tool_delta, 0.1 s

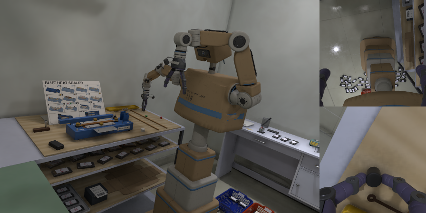R -65 566 1992, 0 100 0, -28 0 -96, 19, tips 0 -17 146, 0 19 146. L 102 182 1093, 0 100 0, -59 0 81, 126, tips 0 75 146, 0 -74 147. Base. Camera 600, 4 25 97, 99 -15 0

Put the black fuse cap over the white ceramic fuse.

R500500499500500500485t500515494i500478491 L500500500
